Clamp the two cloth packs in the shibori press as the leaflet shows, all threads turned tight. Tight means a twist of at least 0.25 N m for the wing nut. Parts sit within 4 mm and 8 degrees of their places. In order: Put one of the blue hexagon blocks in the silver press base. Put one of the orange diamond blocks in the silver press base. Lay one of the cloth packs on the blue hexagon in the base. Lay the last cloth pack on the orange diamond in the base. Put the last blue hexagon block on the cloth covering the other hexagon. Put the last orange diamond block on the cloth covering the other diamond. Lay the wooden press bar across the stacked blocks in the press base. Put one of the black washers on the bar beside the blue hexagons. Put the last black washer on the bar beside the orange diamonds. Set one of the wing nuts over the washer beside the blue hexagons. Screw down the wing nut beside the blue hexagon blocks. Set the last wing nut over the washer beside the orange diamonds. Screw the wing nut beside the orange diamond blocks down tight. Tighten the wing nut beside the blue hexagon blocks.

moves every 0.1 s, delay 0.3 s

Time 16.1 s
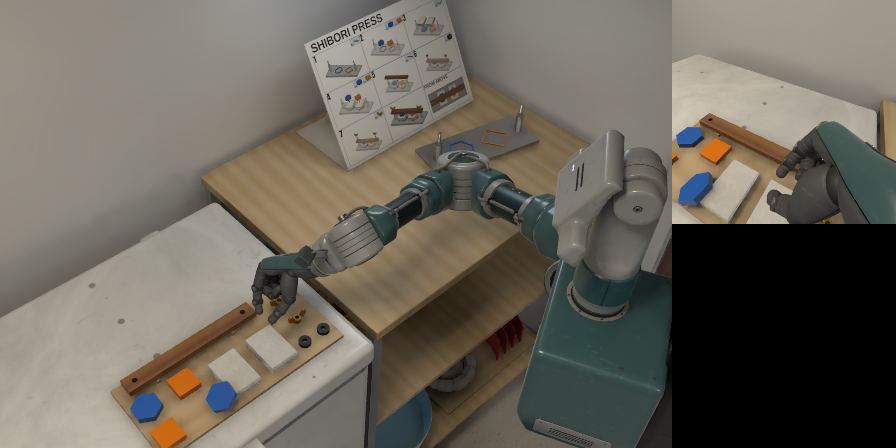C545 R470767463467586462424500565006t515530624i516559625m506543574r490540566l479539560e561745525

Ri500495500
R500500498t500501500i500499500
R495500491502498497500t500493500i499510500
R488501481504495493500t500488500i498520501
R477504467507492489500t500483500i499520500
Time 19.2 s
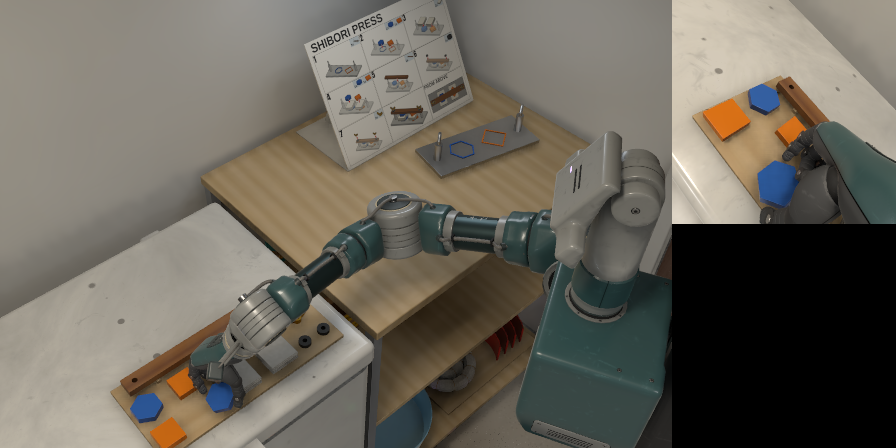C545 R452788435509598483412515546034t515513625i515581625m506544575r490540566l479539560e528742492

Rt500503500i500495500
Rt500504500i500499500
Rt500505499i500495499m500500499l500500499
Rt501512498i501488498m500500497r500500497l500500498
Rt501519496i502480496l501500497
Rt501519496i502480496m500500497r500500497
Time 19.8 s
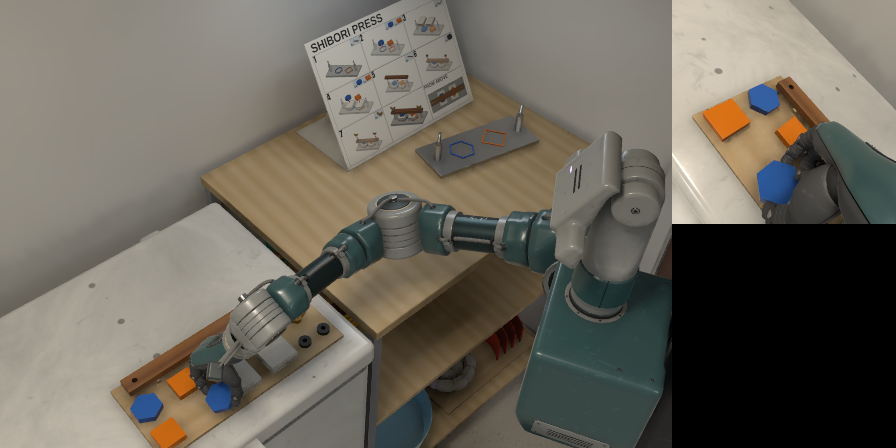C545 R452788435509598483412515546029t515517625i515577625m506544574r490540566l479539560e528742492

Rt501520496i502479496m500500497r500500497l501501497
Rm500500497
Rm500500497r500500497l500500498
Ri503479495m500500497r500500497l500500498
R501491500500501501500
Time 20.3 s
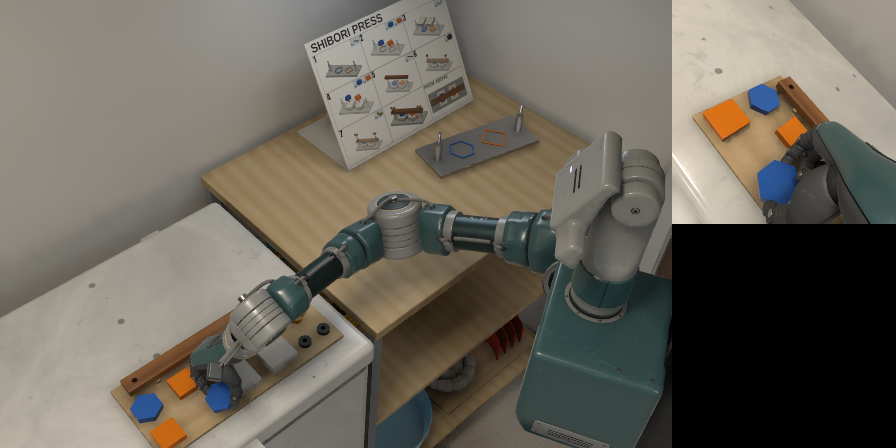C545 R452788435509598483412515546027t515518624i515575625m506544570r490540561l479539555e528742492

R503479503500504501500t501521496m500500497r500501497l500501498
R511470516500508503500e505486517
R521468532501511505500m500500497l500501498
R529470546502514506500
R532473551503515507500m500501498r500501499l500501499
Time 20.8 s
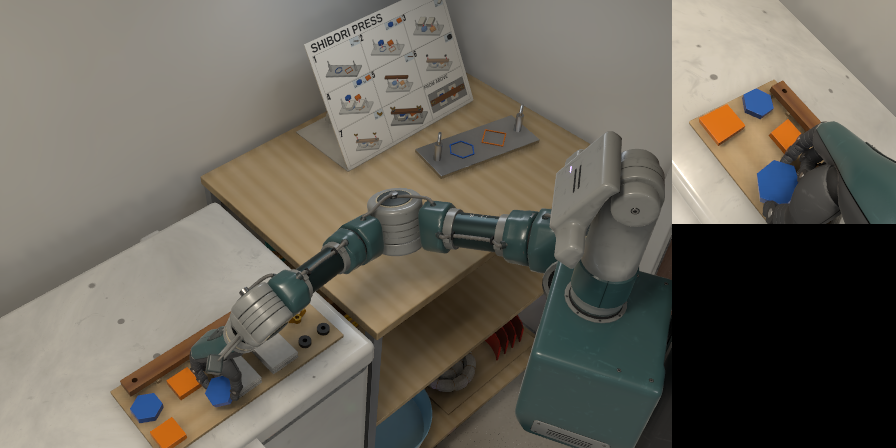C545 R453781437505598483415514551027t515517624i516575625m506544565r490541557l479540553e529739495

R533476553504515507500e531492540
R533478554504515507500e534491539
R533479554504515507500t502521496r499501499e536492536
R534480554504516507500e538495533
R534480554504516507500e541492532
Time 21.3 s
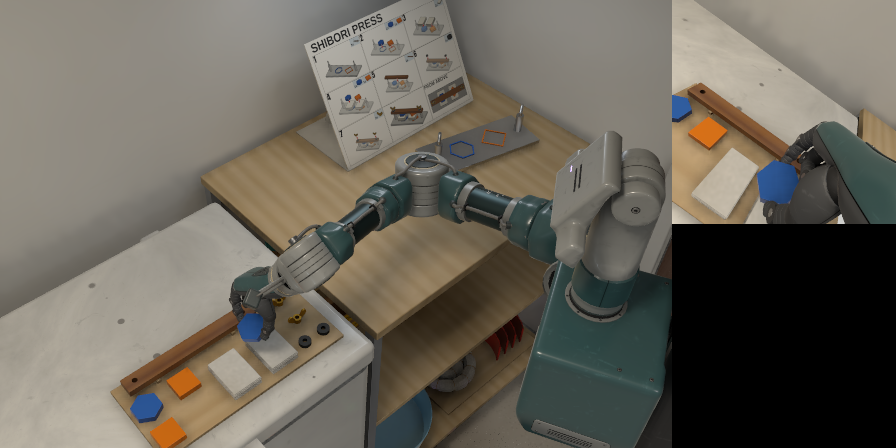C545 R468767464489599488430500571027t515517624i516575625m506545563r490542556l478541551e544735516

R534480555504516507500
R533480555504515507500
R533480554503515507500
R535482553503515507500e549491520
R536485553503515507500e553490518
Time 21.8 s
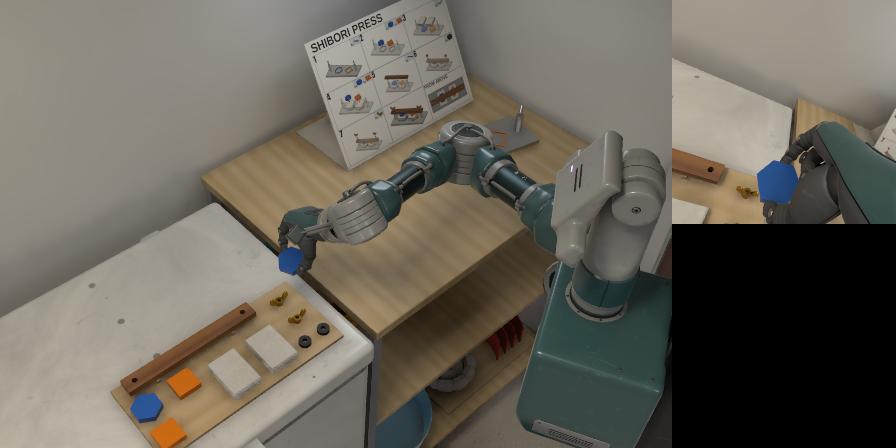C545 R485757493474596500453487587027t515517624i516575625m506545563r490542556l478541551e565731531

R537489553502515506500
R539492553501515506500
R540496552500514505500
R541498551500514505500
R543502550499514505500
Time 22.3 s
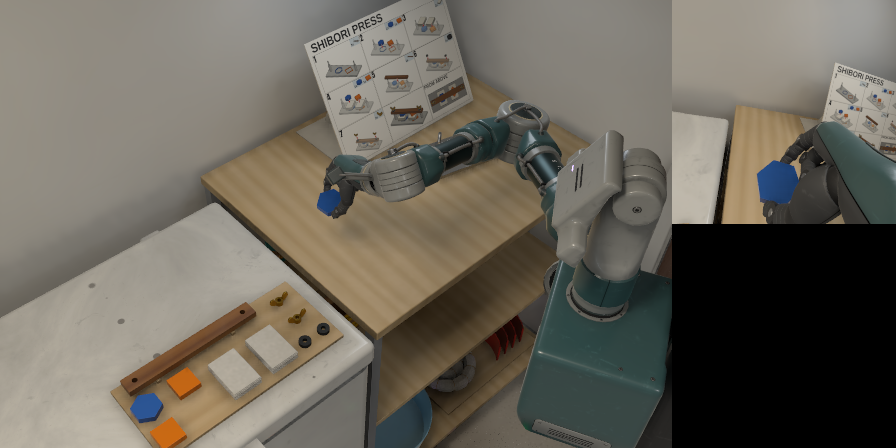C545 R504750522464593512480480596027t515517624i516575625m506545563r490542556l478541551e593727539

R544506549498513504500
R544509548497512504500
R545511547497512504500
R545513547497512504500
R545513547496513504500
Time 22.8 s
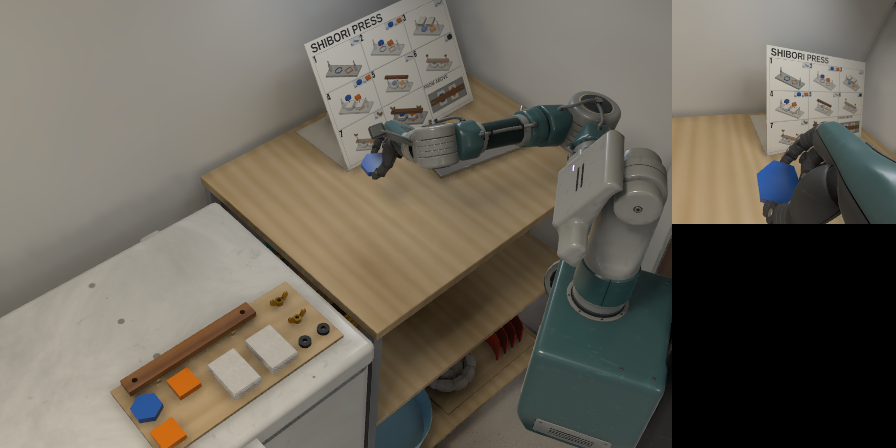C545 R526752549460590518504482598027t515517624i516575625m506545563r490542556l478541551e624721537

R545513547496513503500e538485482
R546513546496512503500e532488482
R545514546496512504500e526491484
R545515546496512504500e519491487
R544518546497512504500e512494491
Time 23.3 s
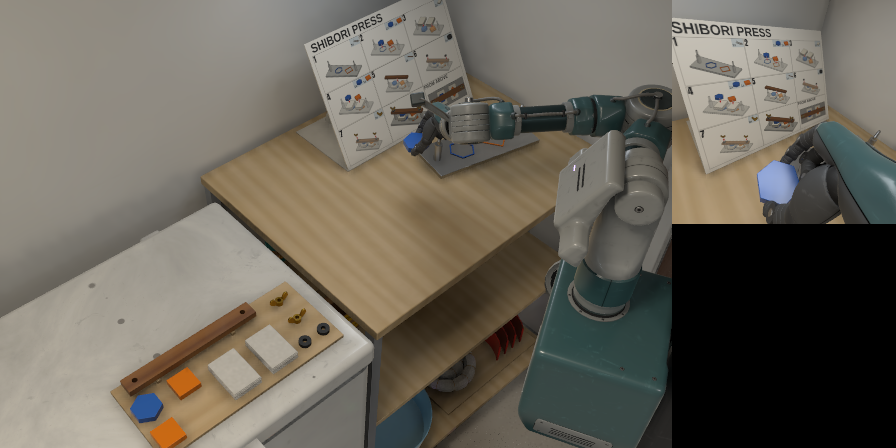C545 R549760574458589520527490596027t515517624i516575625m506545563r490542556l478541551e645713527

R543522545497513503500e509498494
R537530538497512503500e500500500
R529538529498510503500e496502503
R517539516500507502500
R506534505501505501500
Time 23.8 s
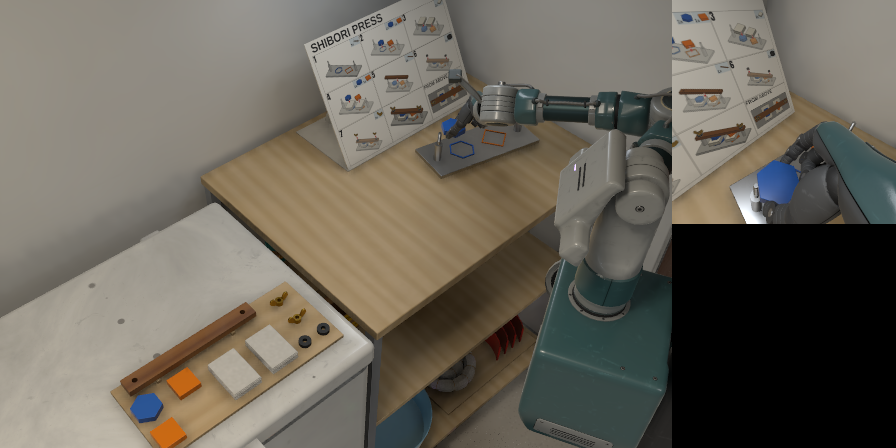C545 R571771598457587524547499588027t515517624i516575625m506545563r490542556l478541551e651710523

R500521499t503521496i502480495r500501500
R499509498
hold
hold
hold
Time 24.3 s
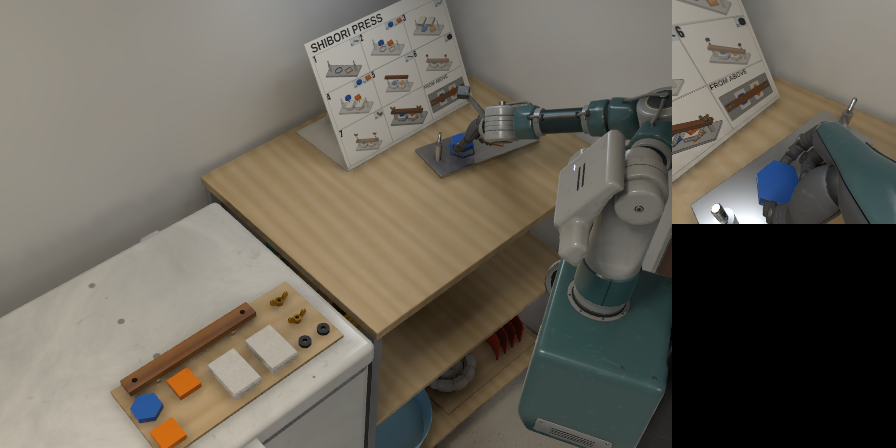C545 R576785602457586527554500584027t516517624i515574625m506545563r490543556l478541551e648712526

hold
R499498499
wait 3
R501503501
R502507503
R502509502
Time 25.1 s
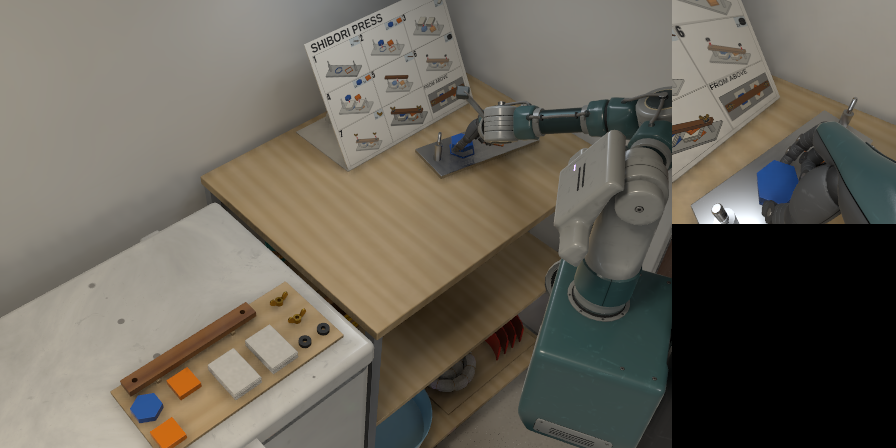C545 R575785602457586527554500584027t516517624i515574625m506545563r490543556l478541551e648712526

R501508500
R501507499
R501506499
hold
R500501498t501521496
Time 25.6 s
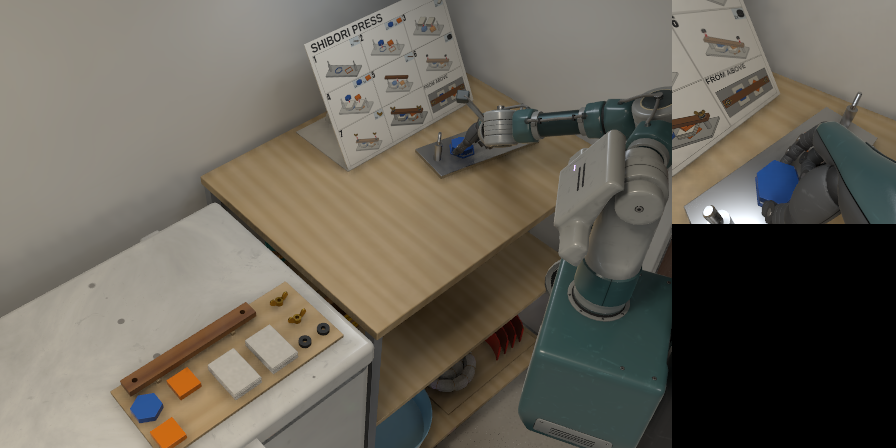C545 R576789603457586527554500584027t516517624i515574625m506545563r490543556l478541551e647713527

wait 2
R500500499t500511498i501490498
R500499499t501500500i500499500
Rt500499500i500501500
Rt500499500i500502500
Rt500499500i500502500
Rt500498500i500502500
Rt500492500i500509500m500499504r500498503l500500502
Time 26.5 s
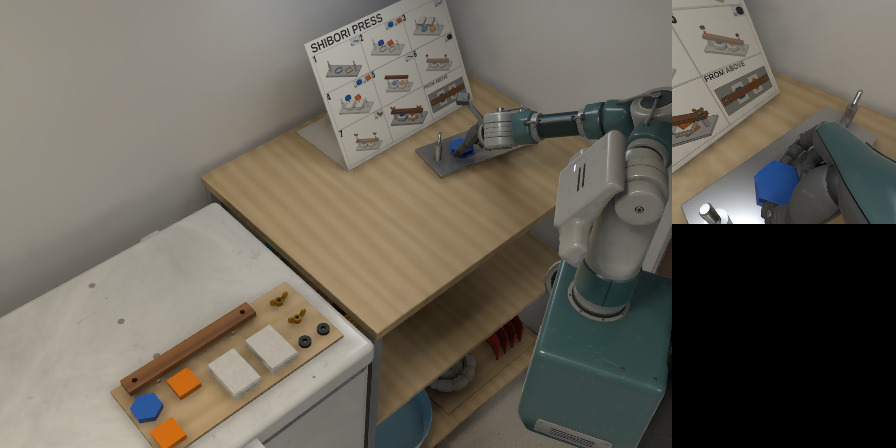C545 R576790603457586527554500584030t516515625i516576625m506545563r490543556l478541551e646713527

Rt499492500i499510500m500498507r500499503l500499503
Rm500499509r500498506l501498506
Rr500500504
Rm500501504r500499503l500500503
Rm500500502r500500502l500500502
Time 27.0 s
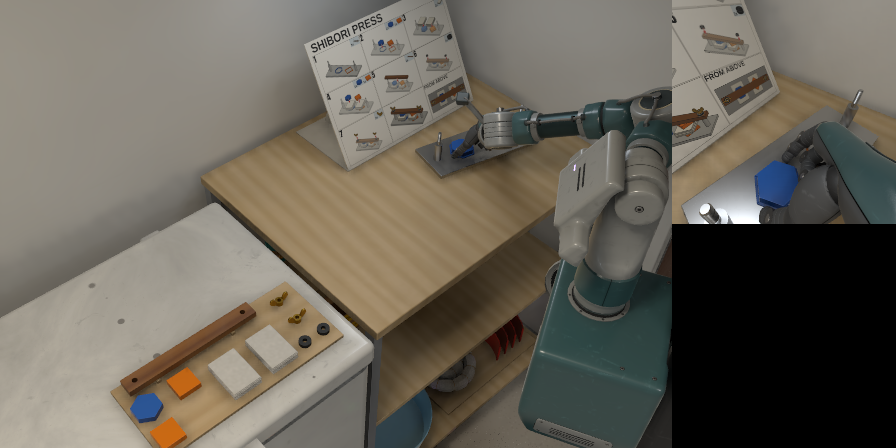C545 R576790603457586527554500584041t516508625i515586625m506543568r490542559l478541553e646713527

R500498498m500500502r500500502
R500494498r500500502
R500488499r500500502l501500501
R501479499500499500500l501500501
R499470497500496499500r500499501
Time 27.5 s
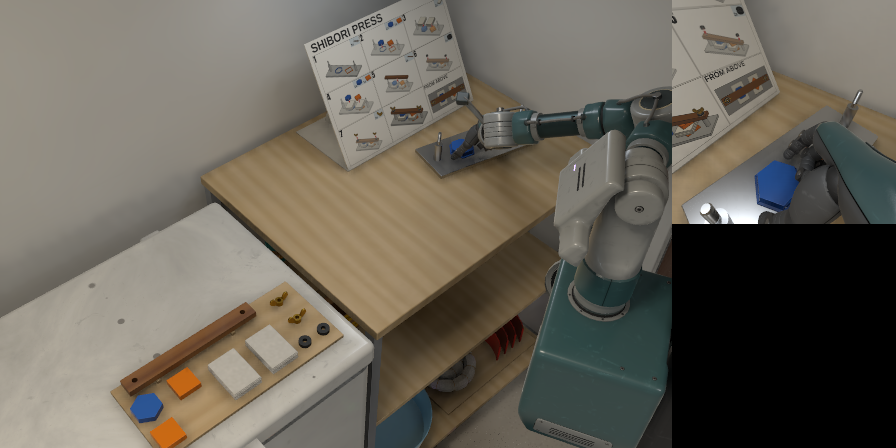C545 R576789603457586527554500584044t515506625i515587625m506543574r490541564l478539558e647713526

R491461489501492498500r500499501
R481457479502488497500
R469465466504484497500
R460476457506481496500
R454487452508480495500
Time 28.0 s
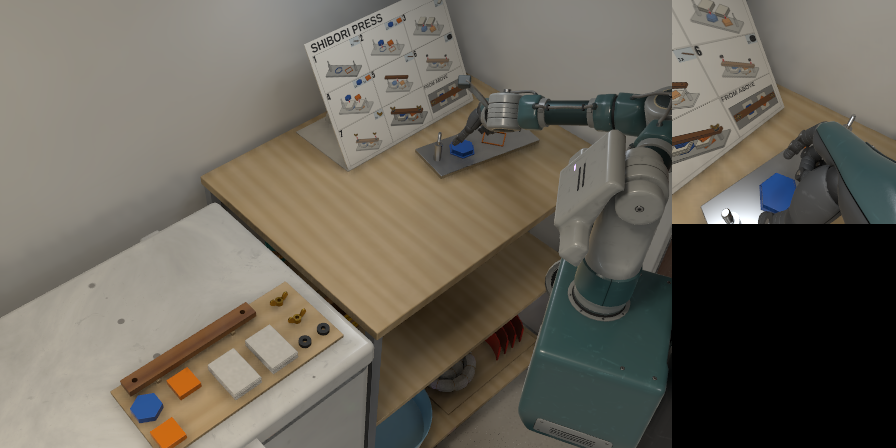C545 R572773599457587524545498589044t515506625i515587625m506543574r490540566l479539559e651709523

R453492451508481495500
R452496450508481496500
R453497450508480496500
R453498450508480495500
R453497450508481495500
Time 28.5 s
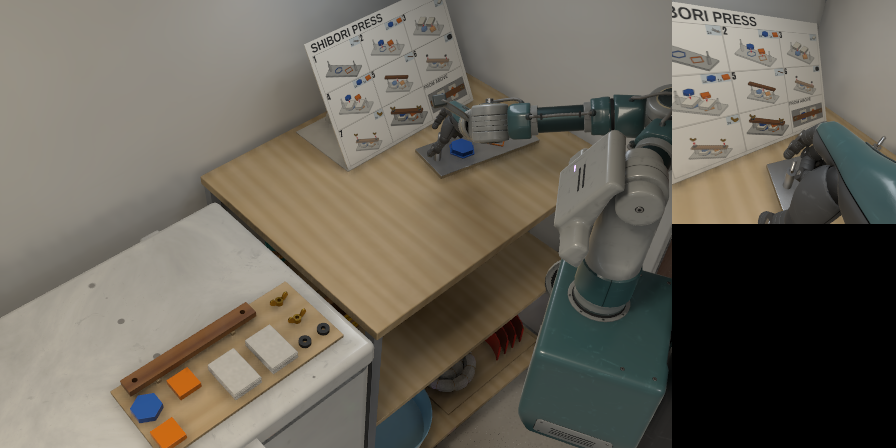C545 R550765576457588520512483598044t515506625i515587625m506543574r490540566l479539559e648710525

R453497450508481495500
R453497450508480495500
R453497450508480496500
R454497450507481496500
R455498449507481496500e455516511
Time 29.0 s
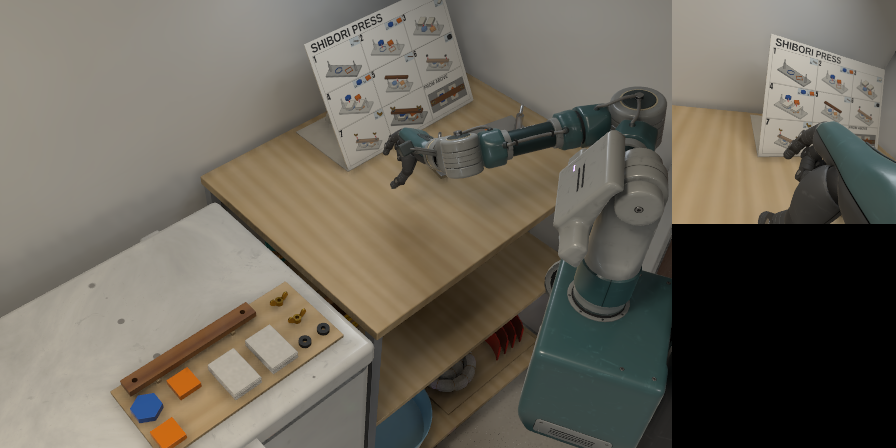C545 R525764551458589518476470592044t515506625i515587625m506543574r490540566l479539559e633719534

R455499448507480495500e452515508
R456500448506480495500e451513505
R458503447505480495500e451517501
R459503446504479495500e453513499
R460505445504478495500e453510496
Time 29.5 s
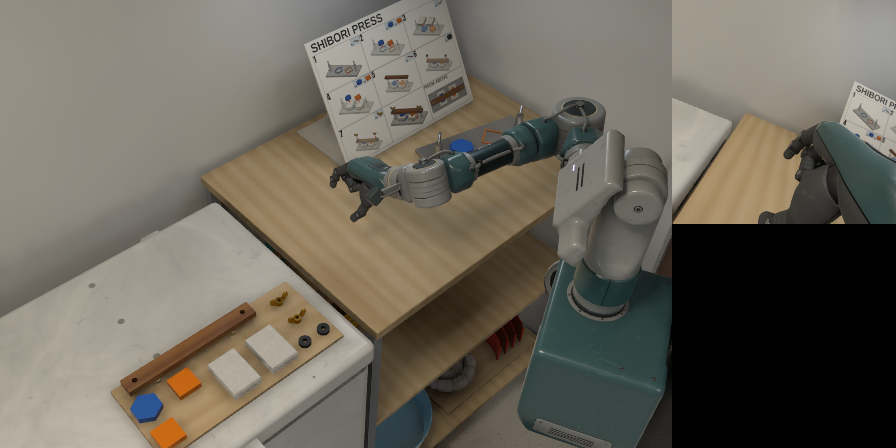C545 R501764525460591514443464574044t515506625i515587625m506543574r490540566l479539559e608728539

R462506445503478495500
R463507444503477494500
R463508444502477493500
R464509443502476493500e454502485
R465510443502475493500e455500482
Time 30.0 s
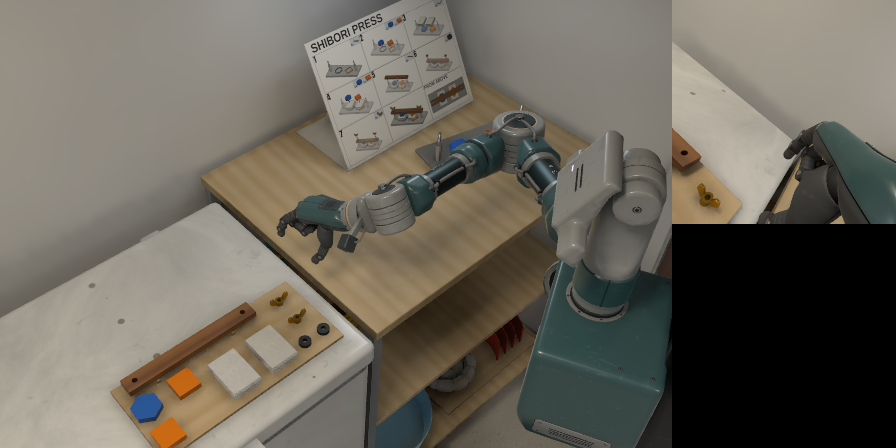C545 R480767496466594506416467543044t515506625i515587625m506543574r490540566l479539559e582734536

R465510443502475493500e454496479
R464510443501475493500
R464509443501475493500
R464510443501475493500
R464510443501475493500
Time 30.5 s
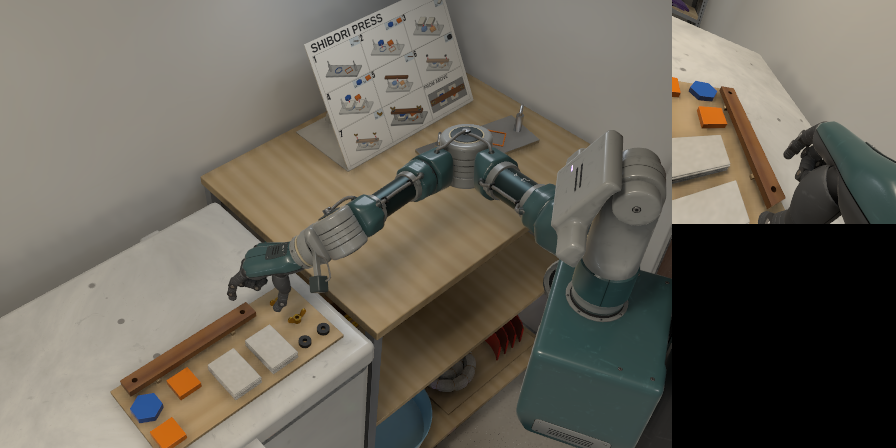C545 R462773467479598497402479501044t515506625i515587625m506543574r490540566l479539559e557734526

R464511442501475493500
R464510443501476494500e455496445
R465509444502478494500e460500438
R468509448502480495500e464503432
R475509457501483495500e473503436
